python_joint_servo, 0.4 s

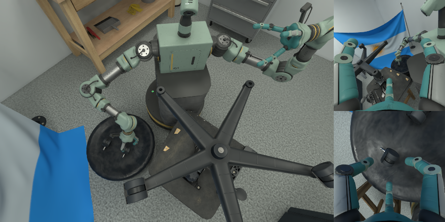R joints 50 65 -74 115 -164 97 51, 440 -404 451, 26 -24 -94, -85 40 -34, 80, tips 0 -48 147, 42 24 147, -42 24 147. L joints 74 56 3 110 -68 95 -115, 291 239 1076, 8 -99 -7, -99 -9 7, 142, tips 0 82 147, 71 -41 147, -71 -41 147. Torso joints 23. Camera 708 -187 1468, -42 7 -90, 13 99 2
right.servo_j([0.876, 1.141, -1.288, 2.016, -2.858, 1.686, 0.893])
right.gripper.move(0.080)
right.move_thumb(0.000, -0.048, 0.147)
right.move_index(0.042, 0.024, 0.147)
right.move_middle(-0.042, 0.024, 0.147)
left.servo_j([1.289, 0.980, 0.059, 1.926, -1.195, 1.650, -2.013])
left.gripper.move(0.142)
left.move_thumb(0.000, 0.082, 0.147)
left.move_index(0.071, -0.041, 0.147)
left.move_middle(-0.071, -0.041, 0.147)
torso.move(0.023)

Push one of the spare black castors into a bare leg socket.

right.servo_j([0.847, 1.111, -1.281, 1.927, -2.851, 1.627, 0.896])
left.servo_j([1.288, 0.980, 0.059, 1.926, -1.195, 1.650, -2.013])
